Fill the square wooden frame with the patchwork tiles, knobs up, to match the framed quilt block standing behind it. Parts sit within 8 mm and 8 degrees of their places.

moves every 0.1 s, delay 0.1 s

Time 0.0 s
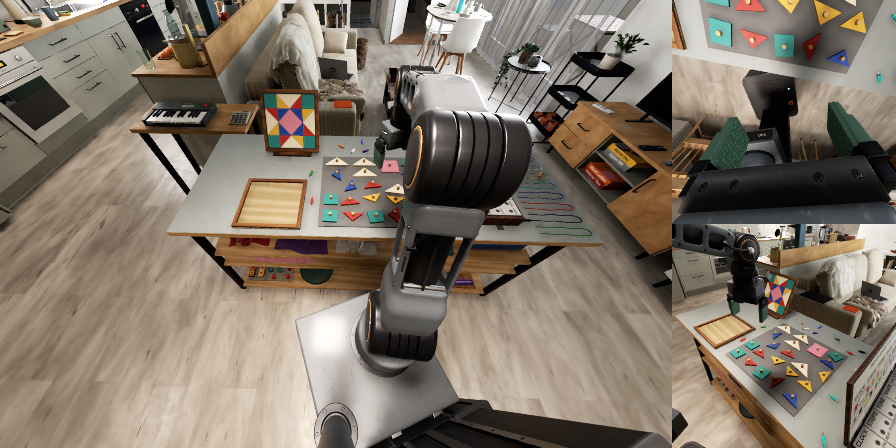C554 R539603384500600500594500534094e529537301

hold
B504500496
B515500486
B529499471
R500501503 B541498457
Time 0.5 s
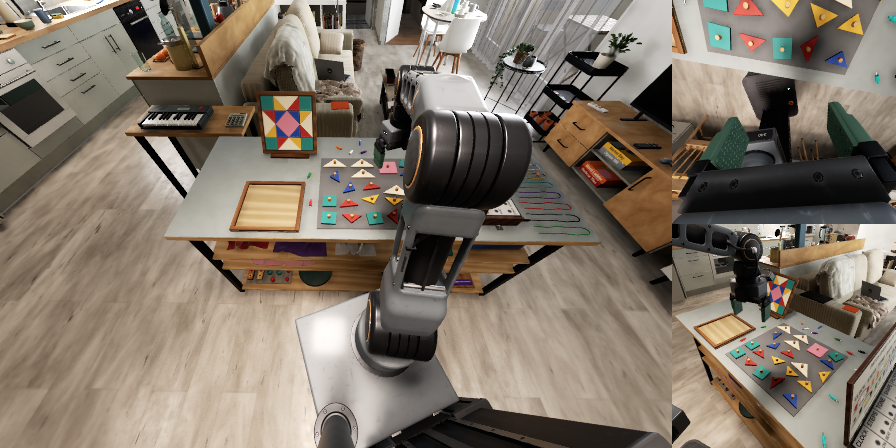C554 R539602384500600500594500534094e529537302

R501501502 B550498449
B556497445
B559497442
B558497443
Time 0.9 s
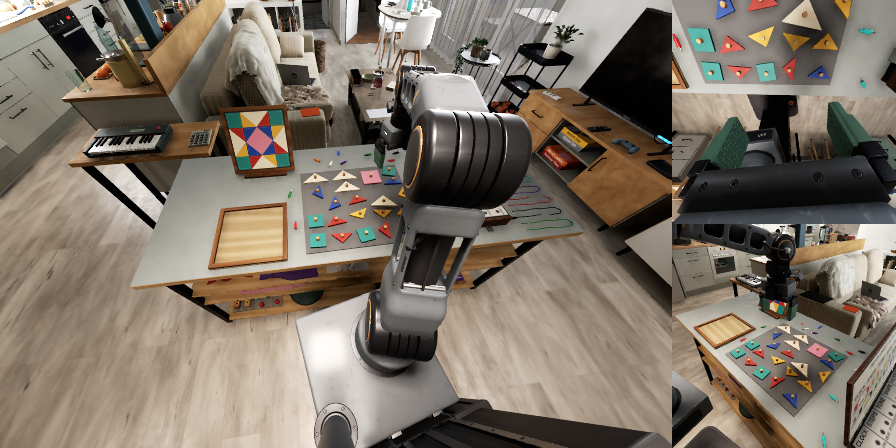C554 R539602384500600500594500534094e529537301

B552497450
B543498458
B532499471
B518499485
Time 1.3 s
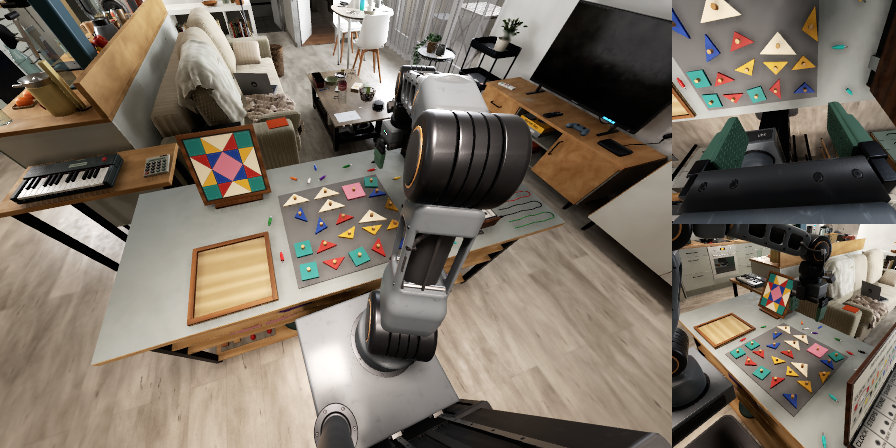C554 R539603383500600499594500534094e529537301

R499499498
hold
hold
hold
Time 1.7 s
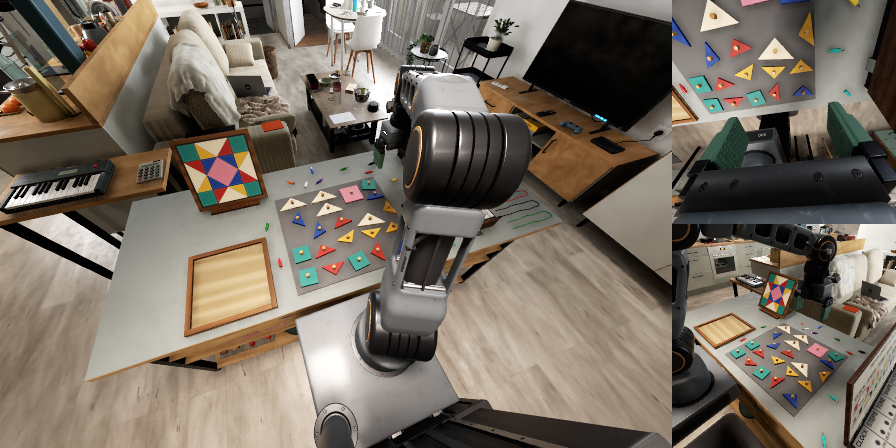C554 R539602384500600500594500534094e529537302

hold
hold
hold
hold
R499508508501500500460 B500500500
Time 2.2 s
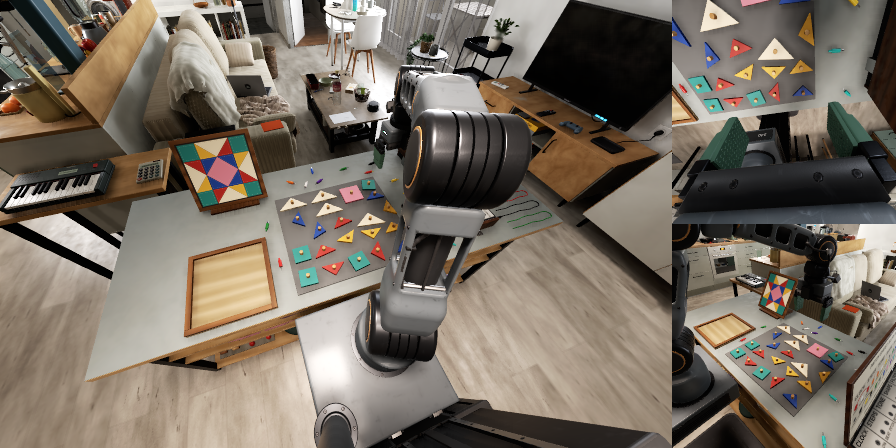C554 R539603384500600500594500534094e529537301

R499516516501501501460
R498524524502502501460
R498528528
R497531530502501500460
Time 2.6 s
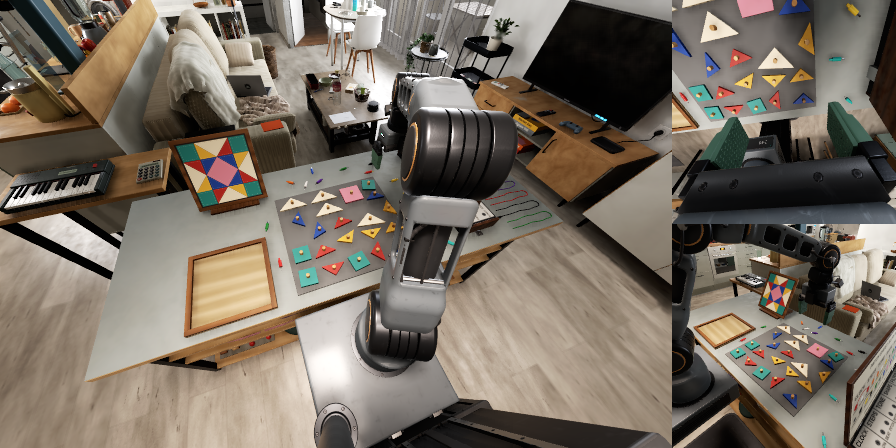C554 R538611391499600501595500532087e530541311

R497533531503501501460
R497533531503501501460
R497534531503501501461
R497536531503502501500
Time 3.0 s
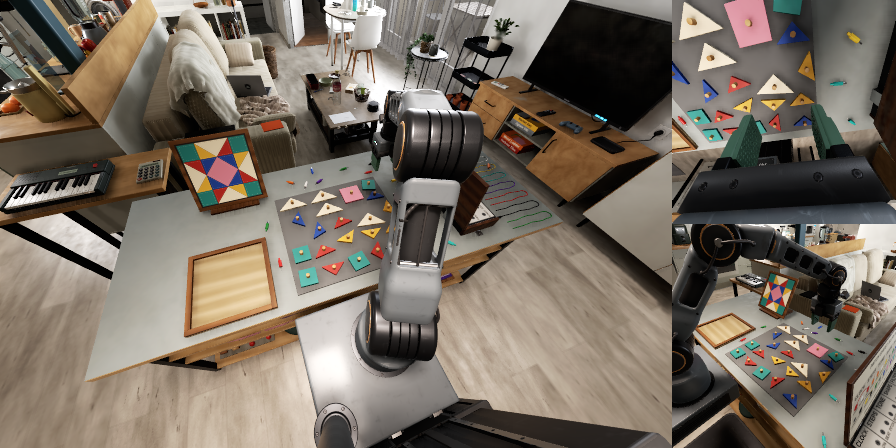C554 R537625405498600504595500531051e530549325

R497537530
R497538530503501500500
R497541531503501500500
R498541530503502501500
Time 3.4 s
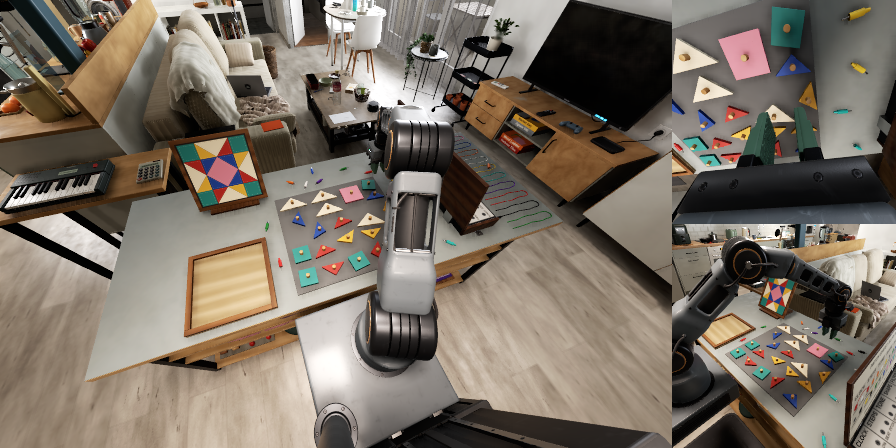C554 R536640417498600507596500529026e531559334

R498542530503502501500
R497543530503501501500
R497543530503501500500
R498536525502501500500
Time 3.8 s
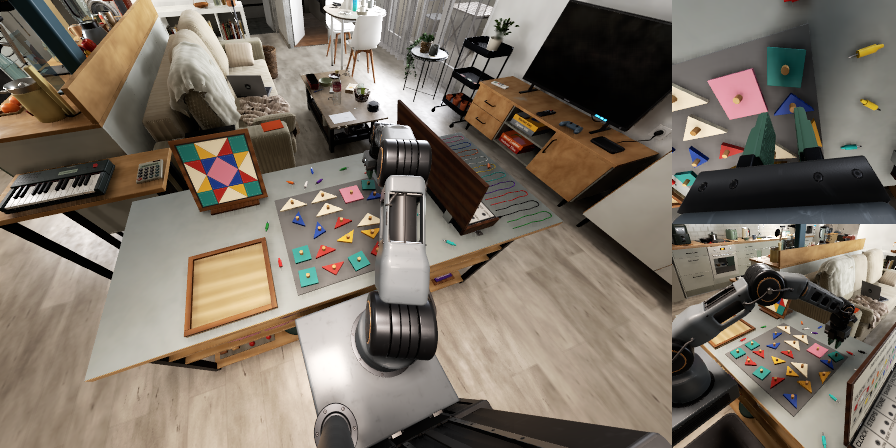C554 R535658430497599511596500527026e531576347

R498528519502501501500
R499515511
hold
hold
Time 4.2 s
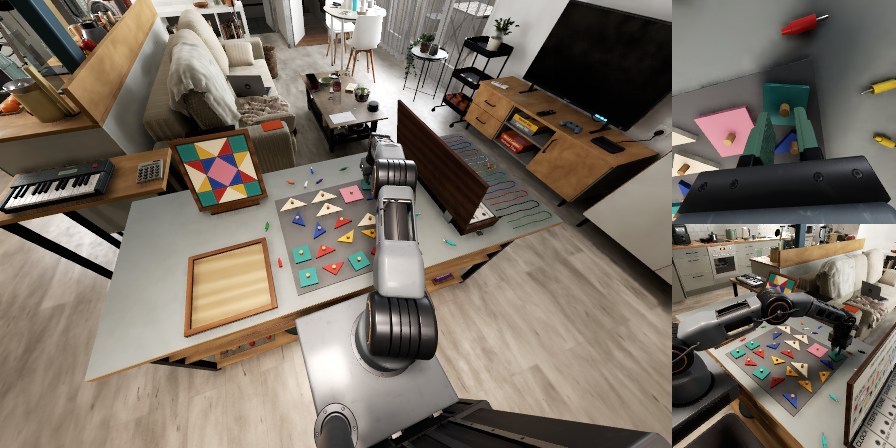C554 R534671438496599513597500526026e531592352

hold
R500506500
R500512500
R500516500
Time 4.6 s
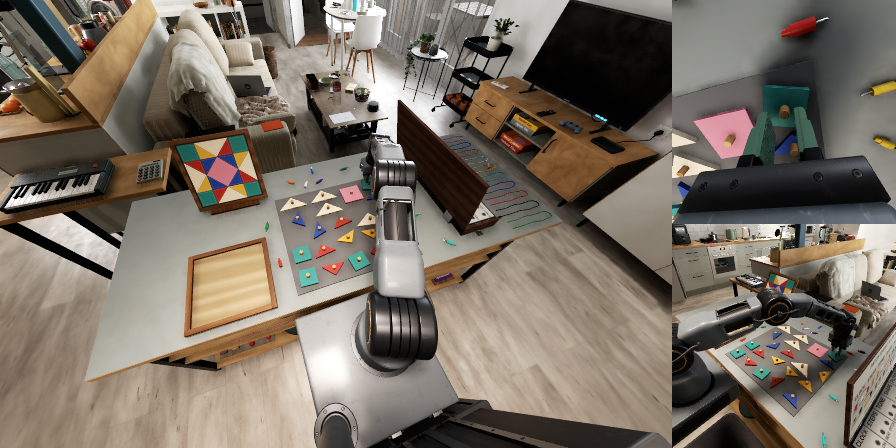C554 R534671438496599513597500526026e531592353

R500515501
R500509500
hold
hold
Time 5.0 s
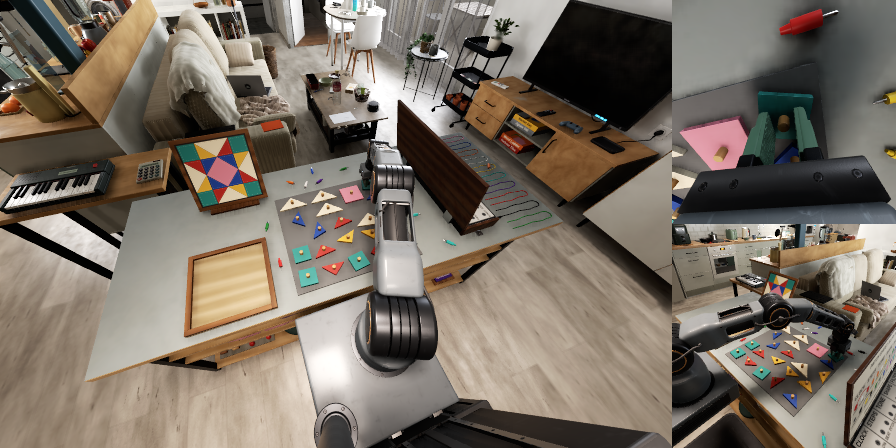C554 R534677438496599513597500526026e531596353

R500500500501500500474
hold
hold
hold
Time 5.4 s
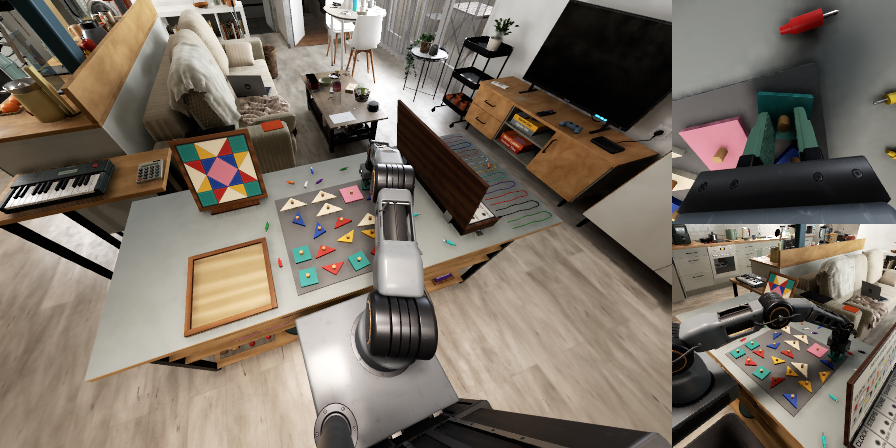C554 R534678438496599514597500526026e531596353

hold
hold
hold
hold
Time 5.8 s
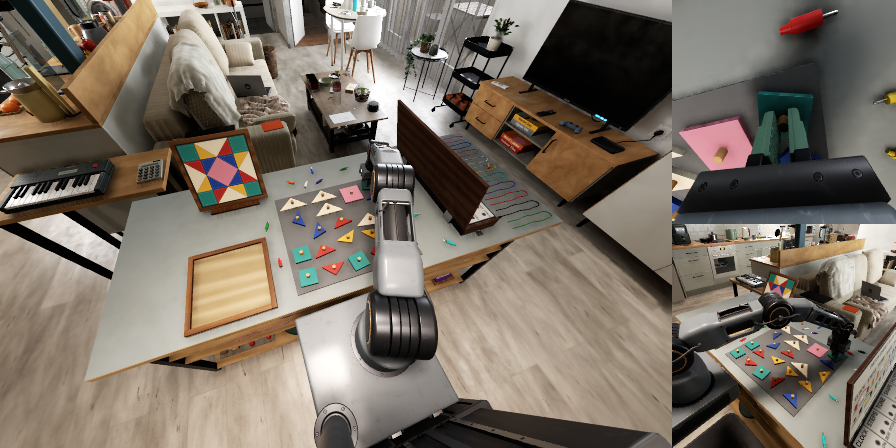C554 R534677438496599514597500526013e531596353

hold
hold
R500488500
R498476499
R488473492499499500500
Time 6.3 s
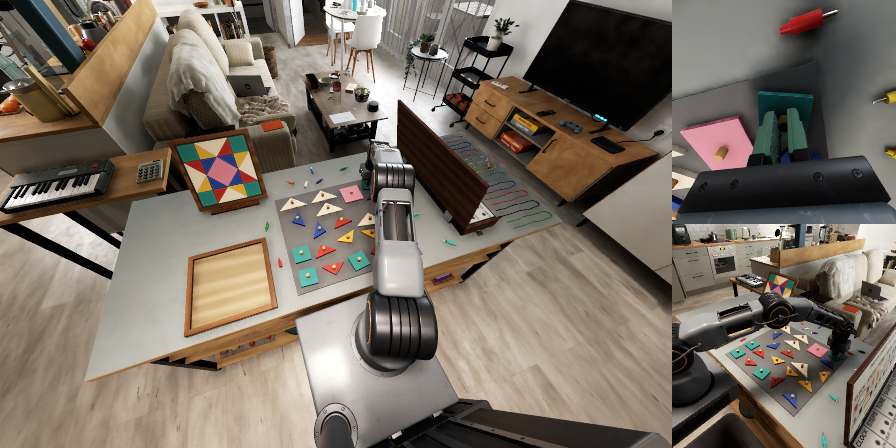C554 R534674438496599514597500526012e531592352

R476477484
R465483477500498500500
R458491472500497500500
R455495470500497500500
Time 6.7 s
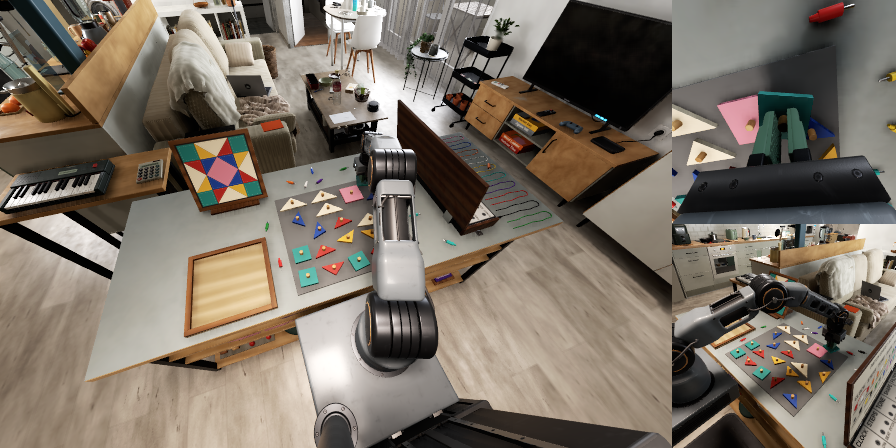C554 R522665431496599514596500528012e524576347

R454496470500498500500
R455496470499498500500
R454496470499497500500
R454497470500497500500
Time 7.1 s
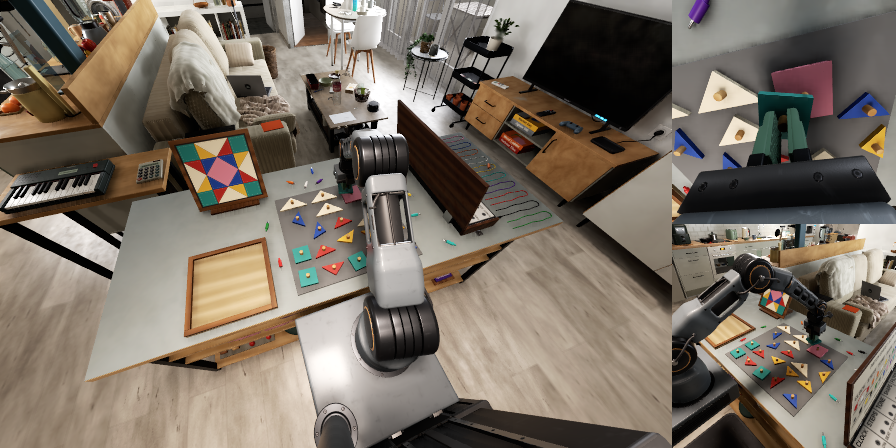C554 R504664419496599514595500531012e517568341

R454497469500498500500
R455497470499498500500
R455497470499497501500
R455498470500497501500
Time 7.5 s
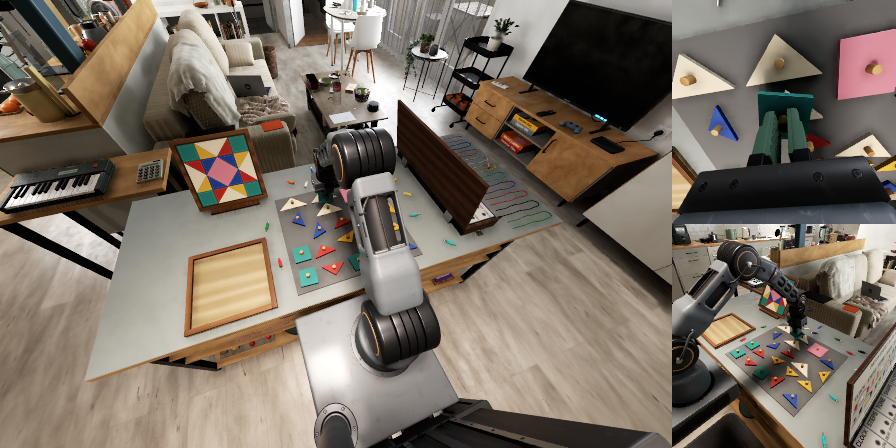C554 R482662404496599513594499535012e505561333

R455499470500497500500
R455499470
R454499470500498500500
R454499470500497501500
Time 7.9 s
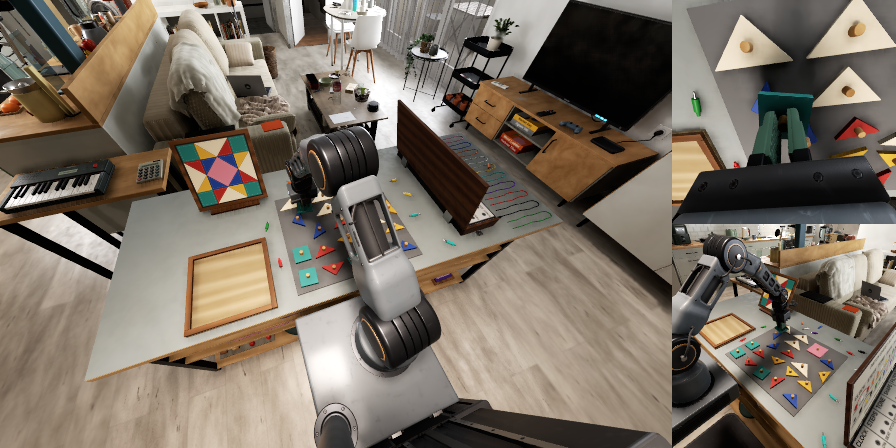C554 R462661390495599513592499539012e496558326

R455501470499497501500
R455501470499497500500
R454501470500497500500
R454501469
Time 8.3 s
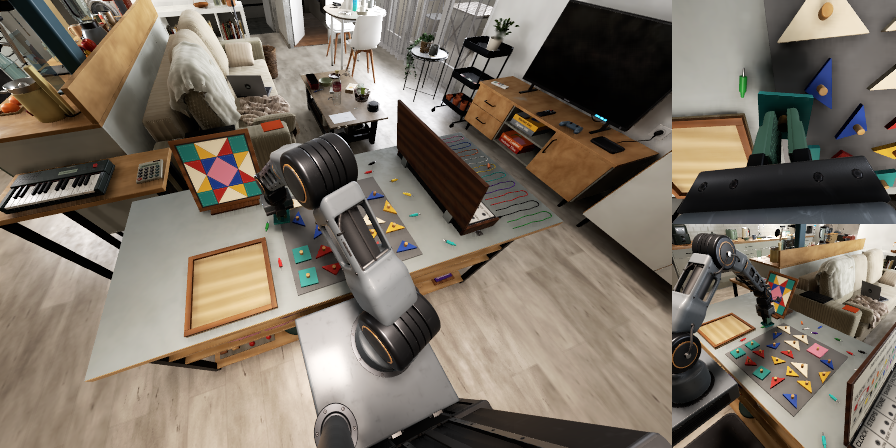C554 R441662377494599513590499543012e486559320

R456502470500498501500
R455503470500497501500
R455503470499497500500
R455503470499497500500
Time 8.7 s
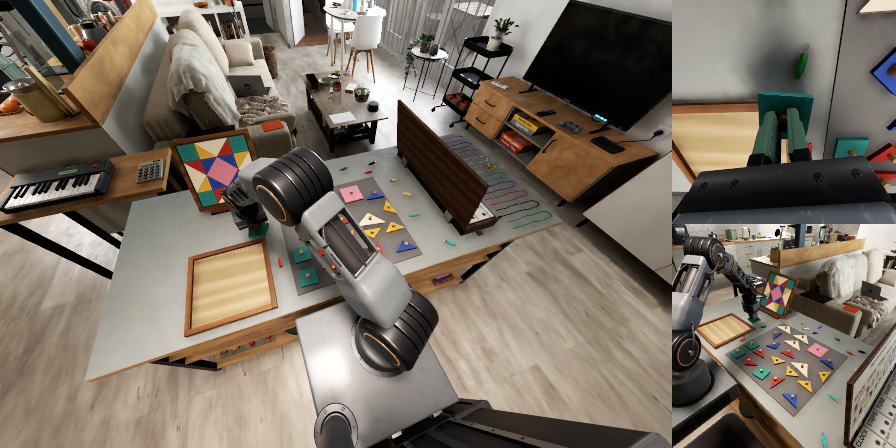C554 R421663363494599513589500546012e476563314

R454503470500497501500
R455504469500498501500
R455504469500498500500
R454504470500497500500
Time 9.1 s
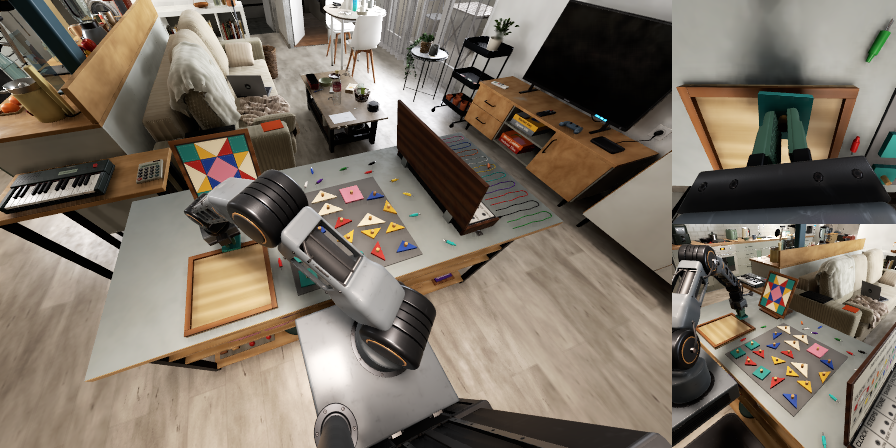C554 R401664350493599512587500549012e466571308

R456505471500497500500
R464508475500498501500
R472511481500498501500
R485516490
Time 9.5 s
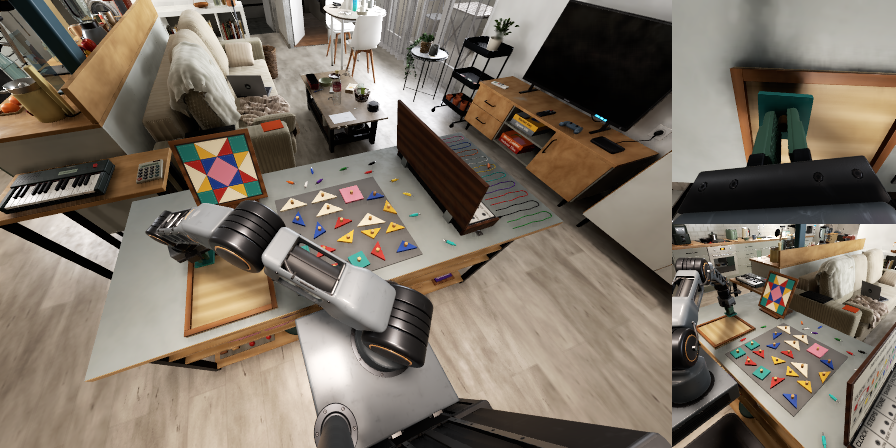C554 R385667339493599512585499552012e459580304

R495519497
R500512501
R501503501
hold
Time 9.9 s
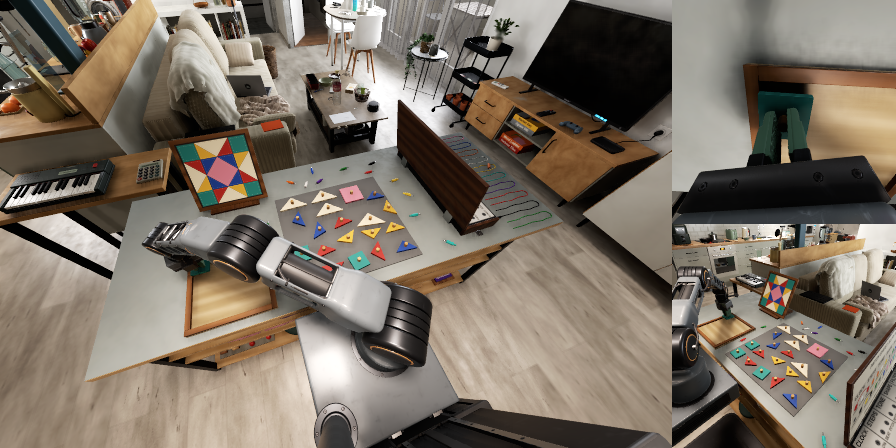C554 R381673336492599512585500553012e456587303

hold
R504500501500499500500
R507501501
R505503501500499500500
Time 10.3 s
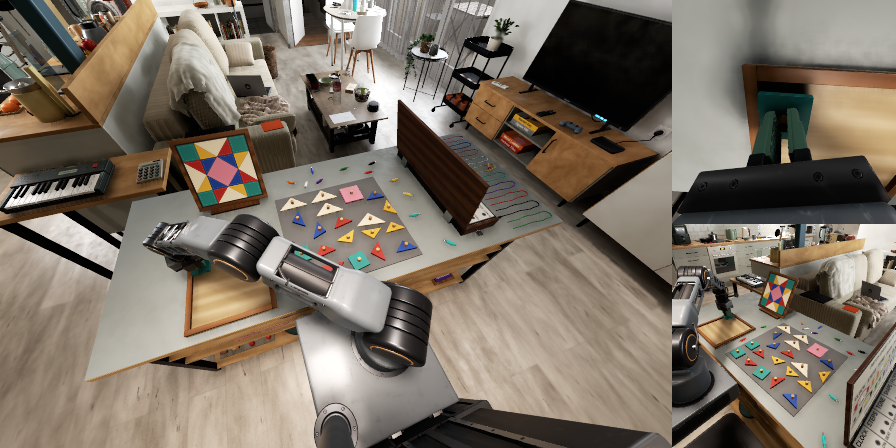C554 R382674337492599512584500554012e457586303

R502506500
R499507501
R497504502
R495501502
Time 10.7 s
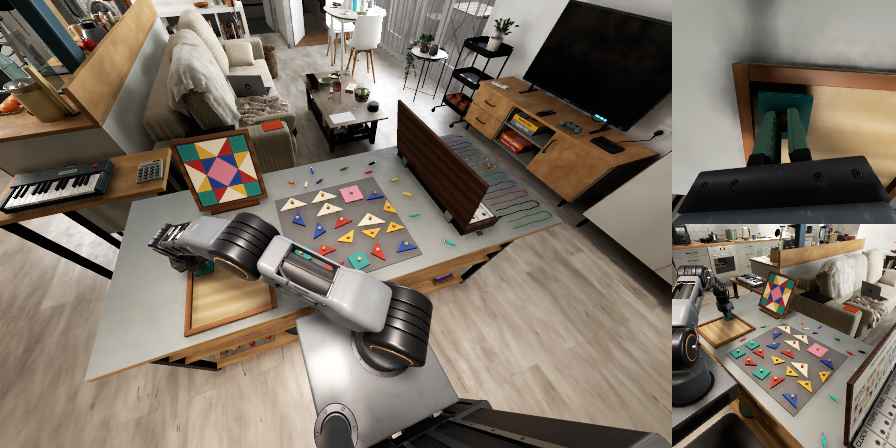C554 R383676337492599512584500554012e457587304

R495501502
R496502502
R499502501
R500502500
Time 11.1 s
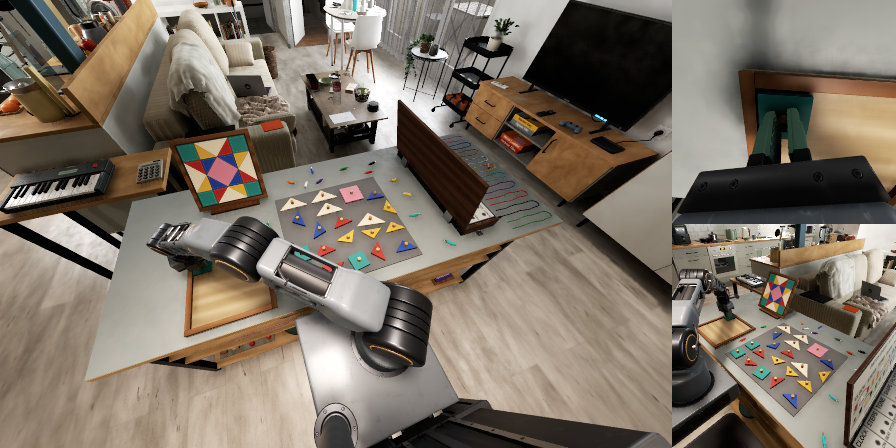C554 R381677338492599512584500554012e456590304

hold
hold
R499500501
R498500501
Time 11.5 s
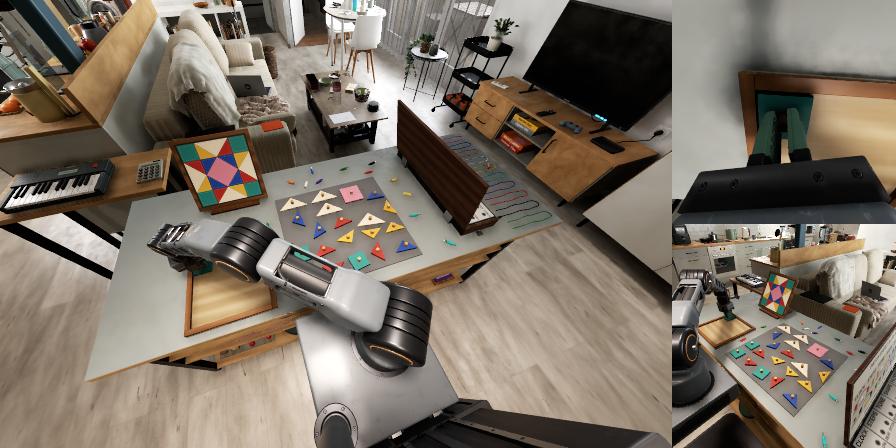C554 R381677338492599512584500554012e455591304

R498500501
hold
hold
R500500500500500500510
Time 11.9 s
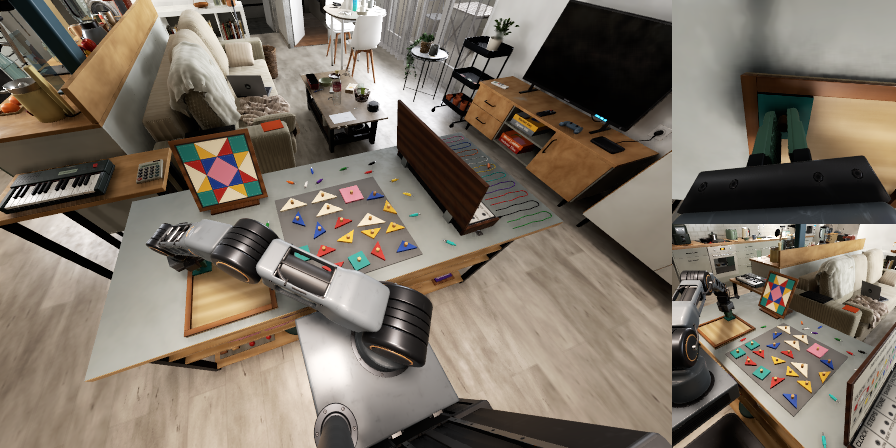C554 R380677338492599512584500554012e455591304

hold
hold
hold
hold
hold
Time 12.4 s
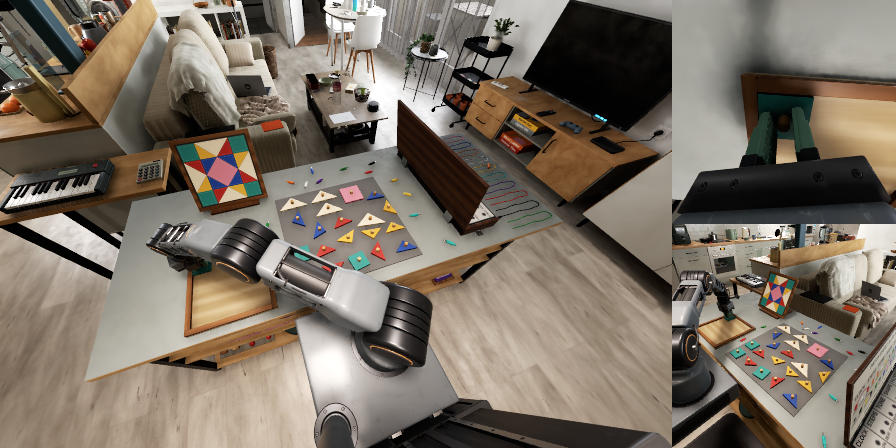C554 R380677338492599512584500554022e455591304

R500488500
R502476500
R513473501499501500500
R527477501498501499504
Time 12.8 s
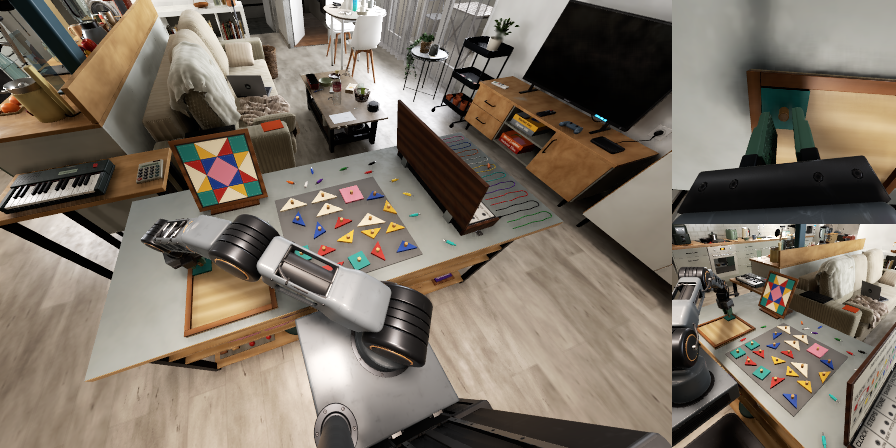C554 R381670338492599512584500554022e456588304

R539484502497501498500
R548490502497501498500
R551494502497502498500
R551495502497502498500
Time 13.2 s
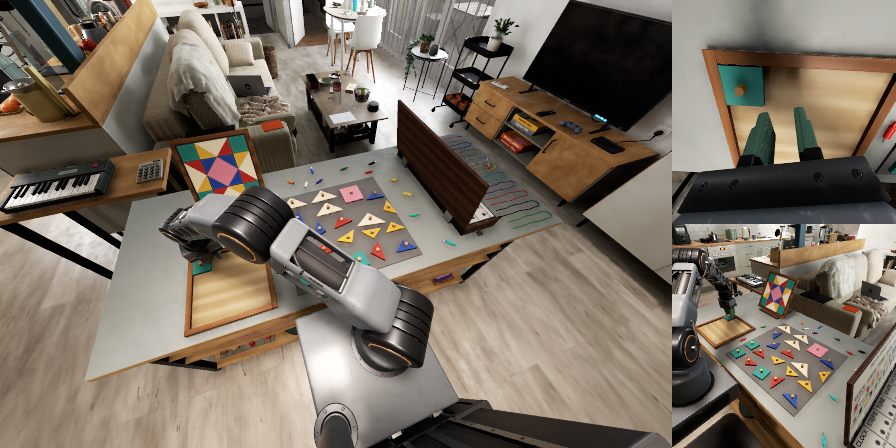C554 R399664339494600508585500553026e465571304

R551496502497501497500
R551497503497501497500
R552497503497502498500
R552497502497502498500
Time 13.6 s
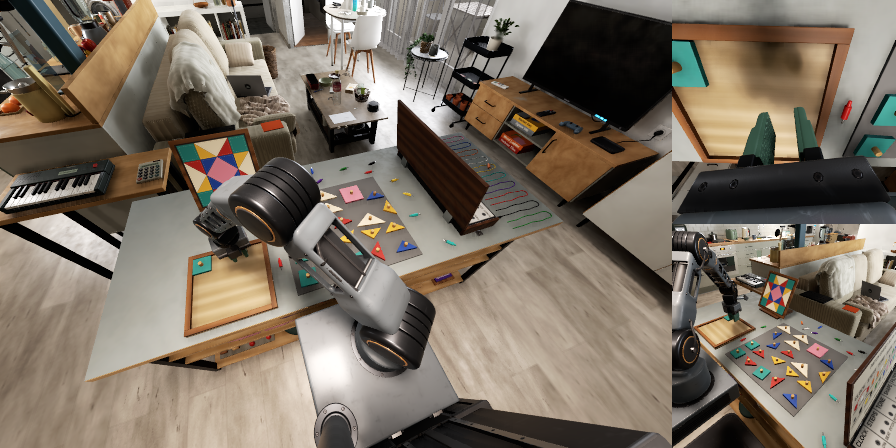C554 R421662340498600504586500551026e476558305

R551498502497501498500
R550499502497501498500
R551499502497501498500
R552500503497501498500
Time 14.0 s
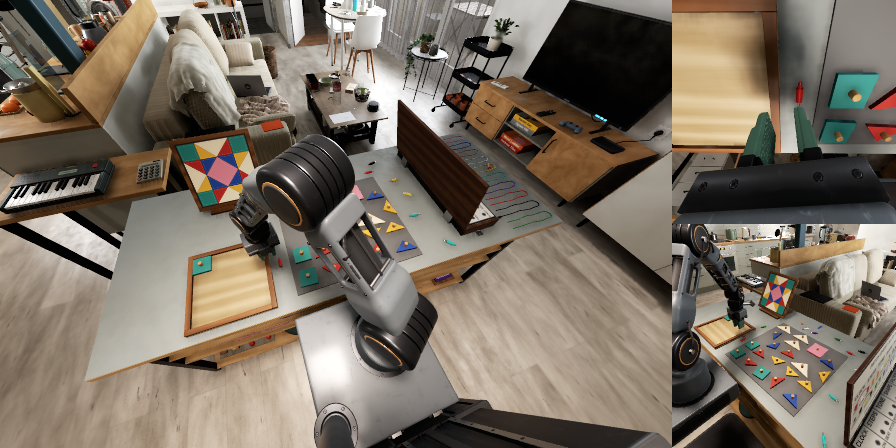C554 R447661340500600499587501549026e490548306

R551501503497502498500
R551501502497502498500
R551502502498501497500
R551503503498501497500
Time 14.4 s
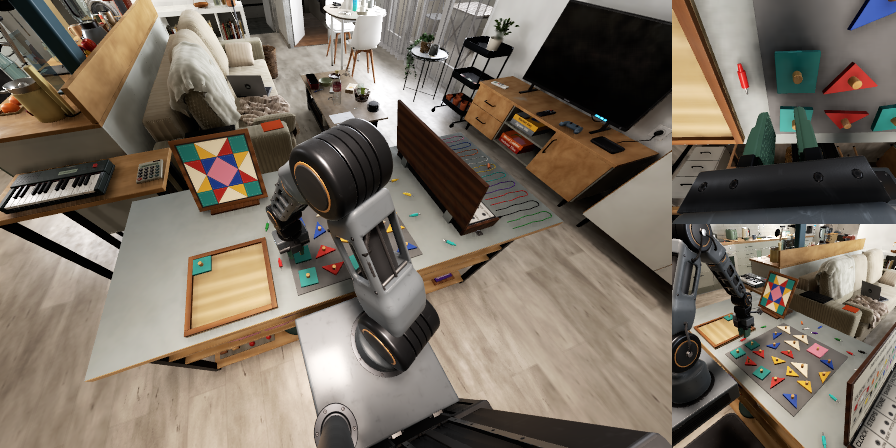C554 R470662341503600495588500547026e501543306

R550504503497502498500
R551504503497502498500
R551504503497501498500
R552505502497501498500
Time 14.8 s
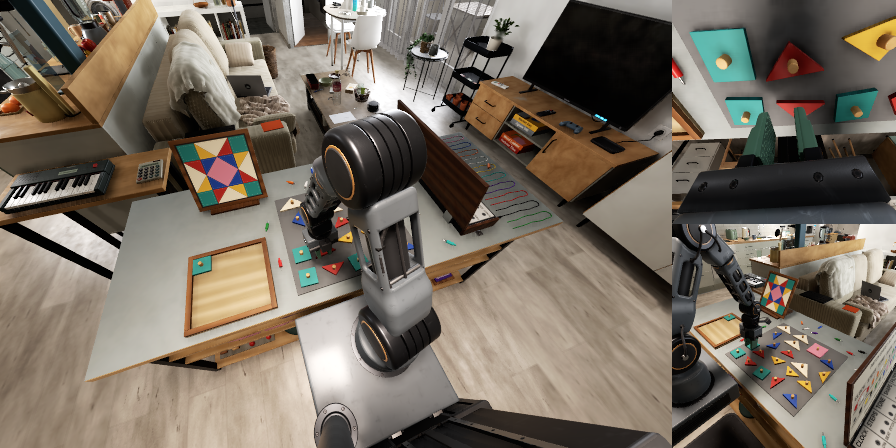C554 R489663342504599491590500545026e508542308

R552506502497501498500
R550507503497501498500
R543515503498501498500
R533523502498501498500
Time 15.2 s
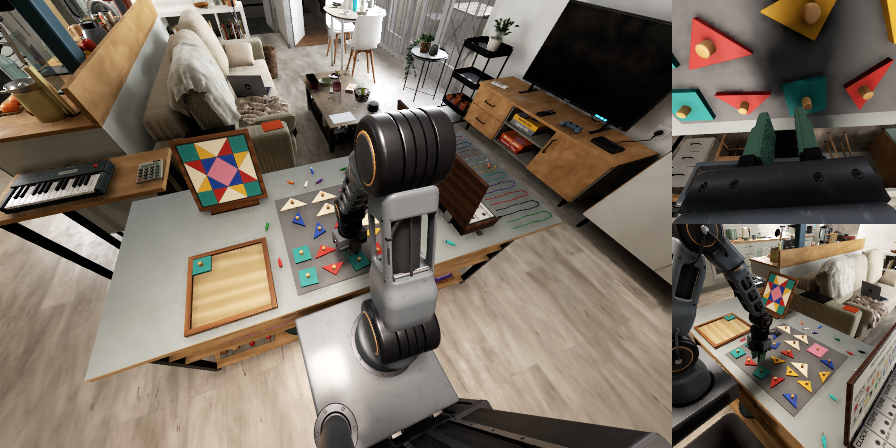C554 R513668343506599486590501543026e518542313

R518517502
hold
R501500500500500499500
R500500500
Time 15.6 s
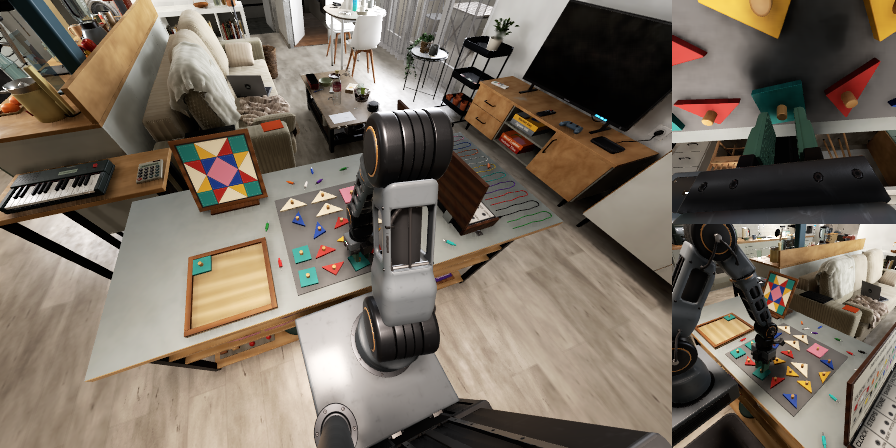C554 R518672343507598484591500542026e520545318

hold
hold
hold
R499510499
R499518497500500500474
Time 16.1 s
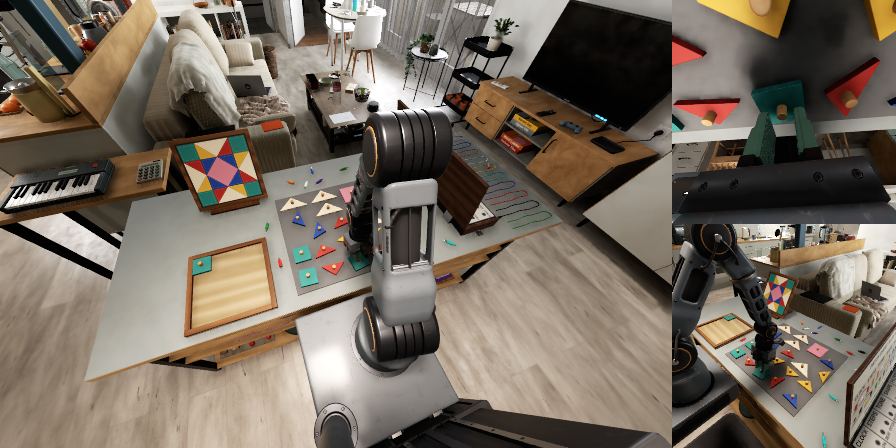C554 R518672343507598484591500542026e519545318

R500514498
hold
R500500500
hold
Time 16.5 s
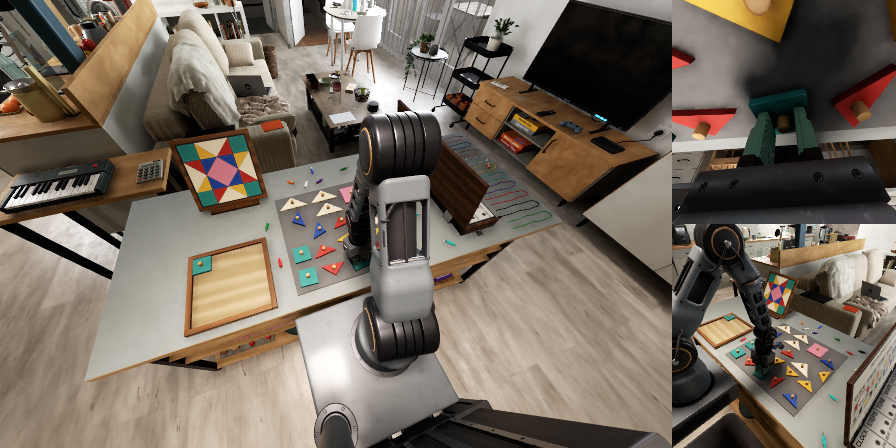C554 R518677342507598484591500542022e519548322

hold
hold
hold
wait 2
R500488500
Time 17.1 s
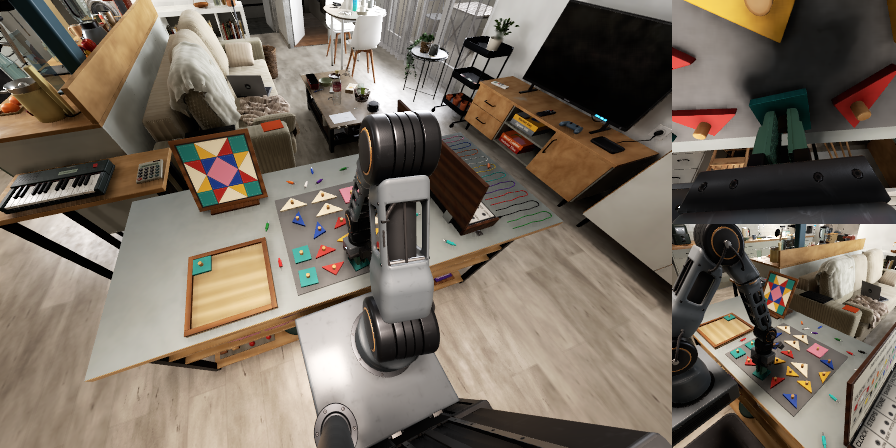C554 R517677342507598484591500542012e519548322

R498476499
R487472494500501500500
R473473490500502500500
R460480485500503500500
